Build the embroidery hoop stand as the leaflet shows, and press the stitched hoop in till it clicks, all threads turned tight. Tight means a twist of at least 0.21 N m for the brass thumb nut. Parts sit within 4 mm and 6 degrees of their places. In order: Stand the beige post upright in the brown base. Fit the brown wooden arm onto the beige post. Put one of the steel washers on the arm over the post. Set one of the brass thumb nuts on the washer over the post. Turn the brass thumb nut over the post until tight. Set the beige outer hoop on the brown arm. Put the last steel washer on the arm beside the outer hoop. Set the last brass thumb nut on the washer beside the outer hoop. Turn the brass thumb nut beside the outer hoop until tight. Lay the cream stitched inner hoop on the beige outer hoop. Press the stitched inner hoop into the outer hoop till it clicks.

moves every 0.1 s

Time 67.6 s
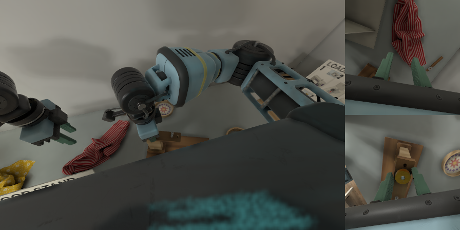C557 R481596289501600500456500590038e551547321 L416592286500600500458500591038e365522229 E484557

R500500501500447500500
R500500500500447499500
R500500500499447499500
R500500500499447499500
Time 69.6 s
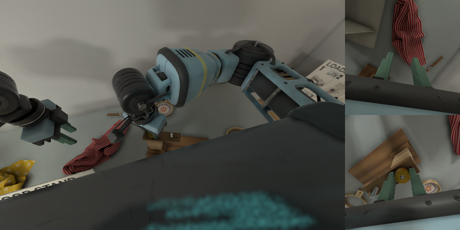C557 R482597289501600500415501553029e551547321 L416592286500600500458500591038e365522230 E484557

R499500500501553501500
R499500500501553501500
R499500500501554501500
R499500501501553501500
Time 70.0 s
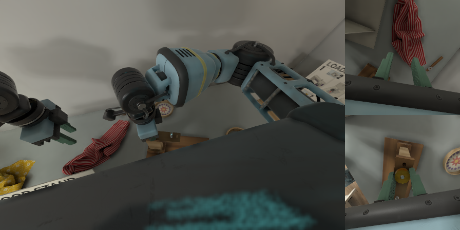C557 R482596289501600499479501598029e551547321 L416592286500600500458500591038e365522230 E484557

R500500501501553501500
R500500501501553501500
R500500500501553501500
R500500500501553500500
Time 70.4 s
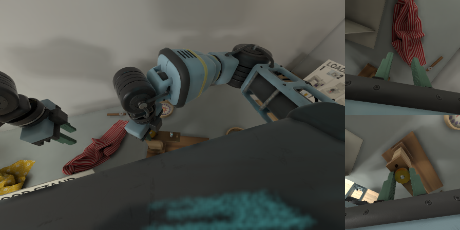C557 R482596289500600499554501584029e552549320 L416592286500600500458500591038e365522230 E484557

R500500500501554500500
R500500500501553500500
R500500500501553500500
R500500500501550500500
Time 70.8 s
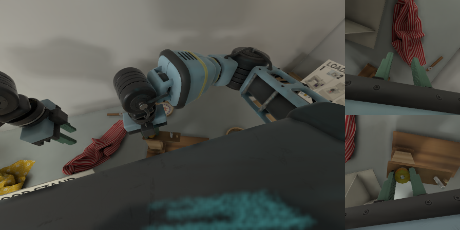C557 R481596289499600500598501520029e552551320 L416592286500600500458500591038e365522230 E484557

R500500500501531500500
R500500500500511500500
hold
hold
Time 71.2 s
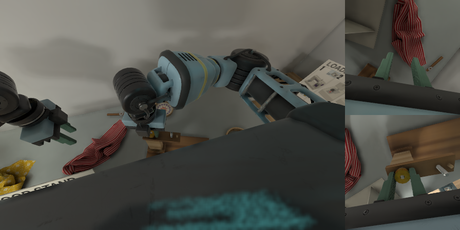C557 R481597289499600500600500492029e552552320 L416592286500600500458500591038e365522230 E484557

R500500500500478500510
R500500500500456499509e500493501
R500500500500448499500
R500500500499447500500
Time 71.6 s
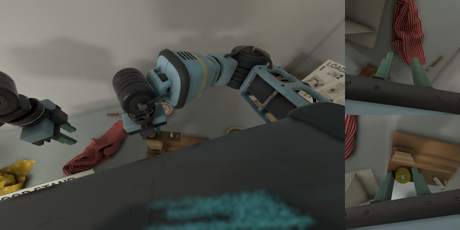C557 R481597289500600500591500542038e552550320 L416592286500600500458500591038e365522230 E484557

R500500500499447500500
R500500500500447499500
R500500500500447499500
R500500500500447499500
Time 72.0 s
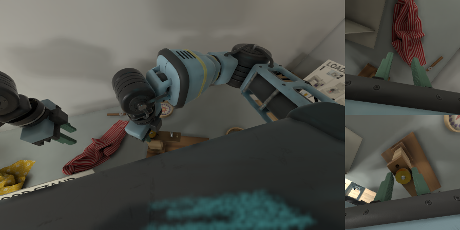C557 R481597289500600500533500594038e551549320 L416592286500600500458500591038e365522230 E484557

R500500500499447500500
R500500500499447500500
R500500500500447499500
R500500500500447499500
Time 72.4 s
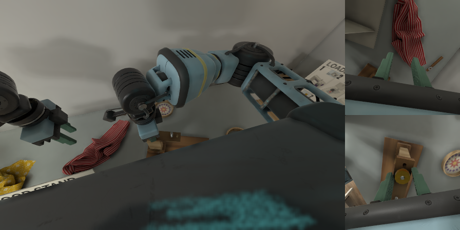C557 R481597289501600500457500590038e551548320 L416592286500600500458500591038e365522230 E484557

R500500500499447499500
R500500500499447500500
R500500500499447500500e501494501
R500500500500447499500
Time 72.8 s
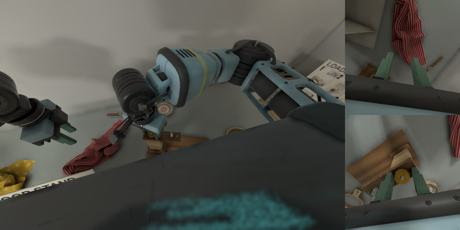C557 R481597289500600500405500532038e552546321 L416592286500600500458500591038e365522230 E484557

R500500501500447499500
R500500500500447500500
R500500500499447500500
R500499500499447499500
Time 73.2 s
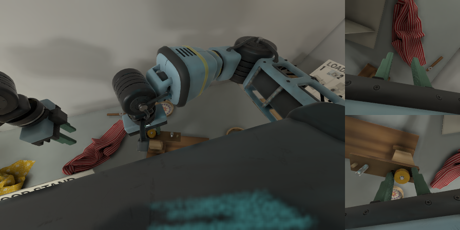C557 R482596289500600501411500455038e552545321 L416592286500600500458500591038e365522229 E484557

R500500500500447499500
R500500500500454500476
R500500500500491500500
R500500501500531500500
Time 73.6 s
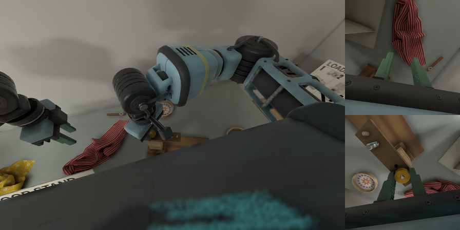C557 R482596289500600501445500416028e552544321 L416592286500600500458500591038e365522229 E484557

R500500500500549500500
R500500500501552500500
R500500500501553500500e499499500
R500500500501553501500
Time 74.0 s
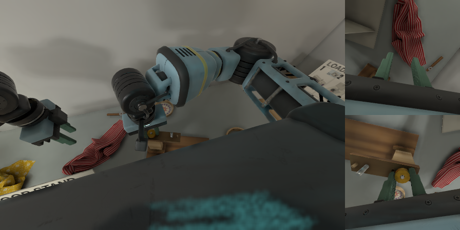C557 R482596289501600501403501477028e551545321 L416592286500600500458500591038e365522229 E484557

R500500500500553501500
R500500500500553501500
R499500500500553501500
R499500500501553501500
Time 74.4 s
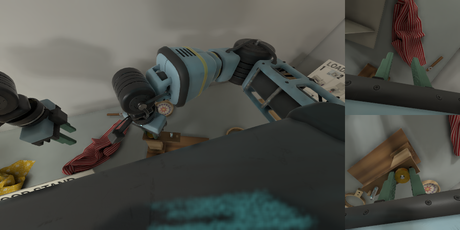C557 R482596289500600500415500552027e552546321 L416592286500600500458500591038e365522229 E484557

R500500500501553500500
R500500500501552500500
R500500500501553501500
R500500500501553501500
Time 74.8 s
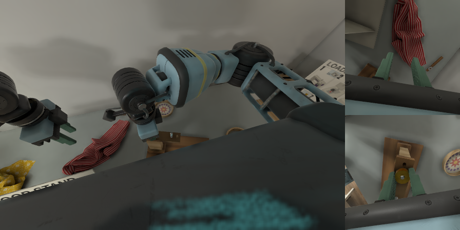C557 R482596289501600500476500597027e552548320 L416592286500600500458500591038e365522229 E484557

R500500500501554501500e500500500
R500500500500554500500
R500501500500547500500
R500501500500537500500
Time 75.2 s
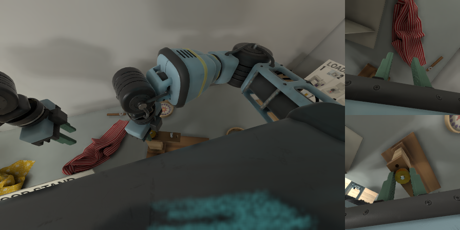C557 R482596289500600500548500588029e552549320 L416592286500600500458500591038e365522229 E484557

R500500500500521500500
hold
R500500500
hold
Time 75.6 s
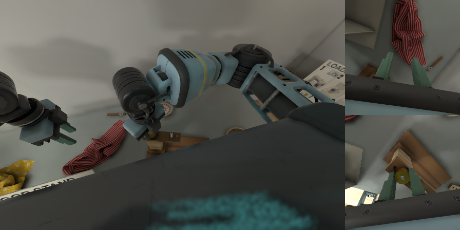C557 R482596289500600499563500577027e552549320 L416592286500600500458500591038e365522229 E484557

R500500500501504500500
R500500500501523500500
R500500500500540501500
R499500500500532501500
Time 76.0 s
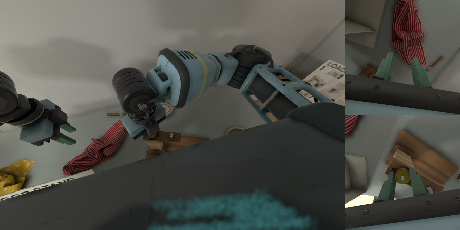C557 R482596289500600500583500556029e552550320 L416592286500600500458500591038e365522229 E484557

hold
R500500499500504500500
R500500499
hold
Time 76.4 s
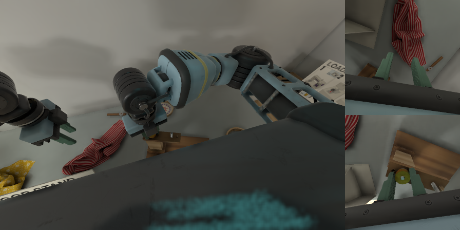C557 R482596289500600500589500546029e552550320 L416592286500600500458500591038e365522229 E484557

R500500500500500500513
hold
hold
hold
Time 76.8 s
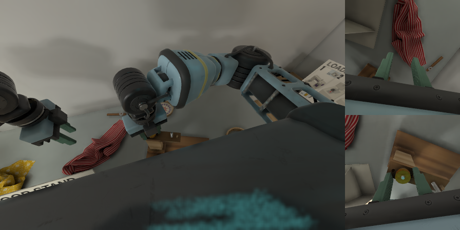C557 R482596289500600500589500546042e552550320 L416592286500600500458500591038e365522229 E484557

R500498500
R501489500
R503478500
R509469501e508469503
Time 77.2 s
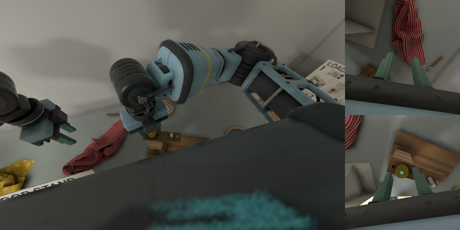C557 R483590289499600500589501546042e552547320 L416592286500600500458500591038e365522229 E484557

R516464502e516463503
R523464505e521471501
R526469507e527474500
R523477508e527474499
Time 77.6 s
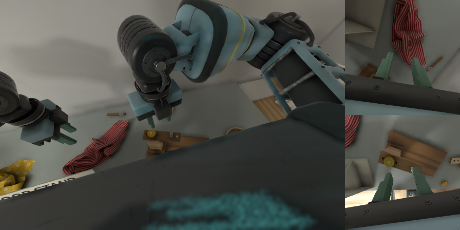C557 R492576291499600500589500546042e561534321 L416592286500600500458500591038e365522230 E484557

R518484507e522481498
R510492504
hold
hold
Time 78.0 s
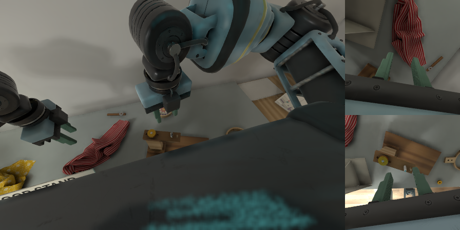C557 R496573293499600500589500546042e567529321 L416592286500600500458500591038e365522230 E484557

hold
hold
B500502500
B500505500
B499508500
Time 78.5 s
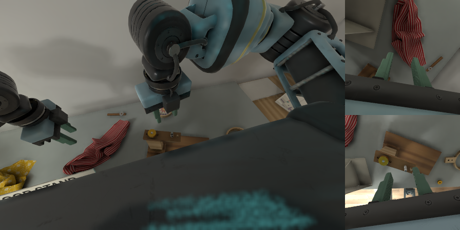C557 R496573293500600500589500546042e567529321 L416592286500600500458500591038e364522230 E484557

B499512500
B499516500
B499519501
B499522501
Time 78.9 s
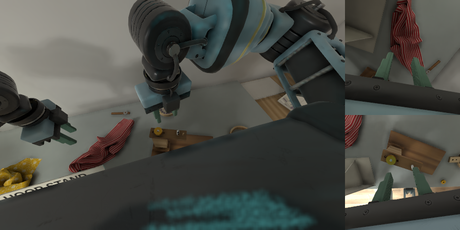C557 R496573293500600500589500546042e567529321 L416592286500600500458500591038e364522230 E484557

B499524501
B498527500
R500500500 B498529500
B498532501
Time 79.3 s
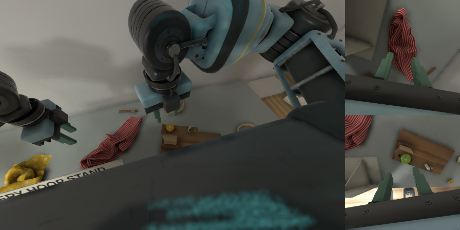C557 R496573293500600500589500546042e567529321 L416592286500600500458500591038e364522230 E484557

B498534501
B498535501
B498536501
B498538501
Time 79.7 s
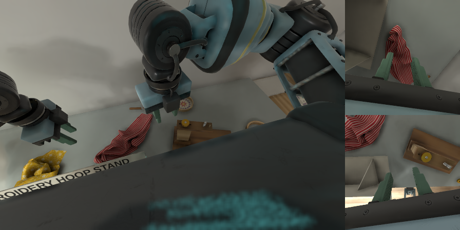C557 R496573293500600500589500546042e567529321 L416592286500600500458500591038e365522230 E484557

B498539501
B498539501
B498539501
B497538500
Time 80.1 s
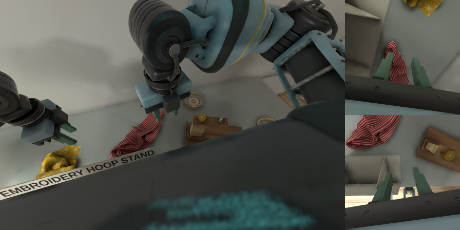C557 R496573293500600500589500546042e567529321 L416592286500600500458500591038e365522230 E484557

B497538500
B498537501
B498536501
B498535501
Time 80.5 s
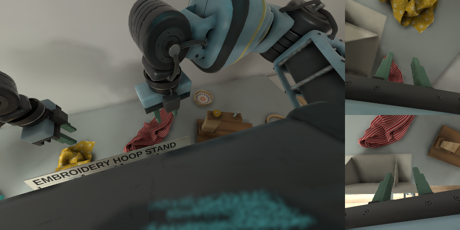C557 R496573293500600500589500546042e567529321 L416592286500600500458500591038e365522230 E484557

B498533501
B498531501
B498529500
B499526500
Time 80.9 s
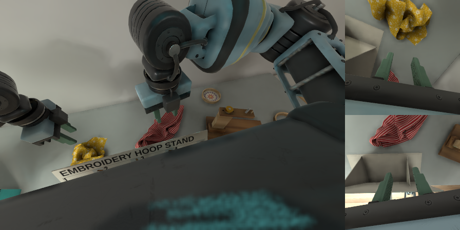C557 R496573293500600500589500546042e567529321 L416592286500600500458500591038e365522230 E484557

B499524501
B499521501
B499517500
B499514500
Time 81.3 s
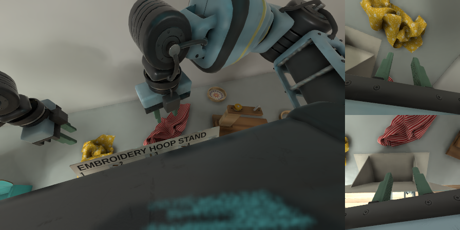C557 R496573293500600500589500546042e568529321 L416592286501600500458500591038e365522230 E484557

B499511500
B499507500
B500504500
hold
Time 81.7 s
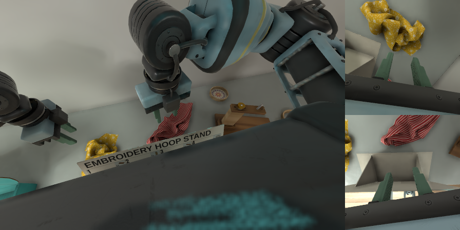C557 R496573293500600500589500546042e567529321 L416592286501600501458500591038e365522230 E484557

hold
hold
hold
hold
E492498
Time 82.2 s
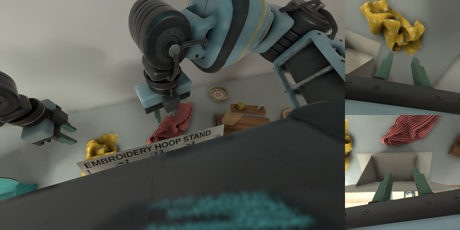C557 R496573293500600500589500546042e567529321 L416592286500600500458500591038e365522230 E484557

E470491
E437481
E404470
E378462
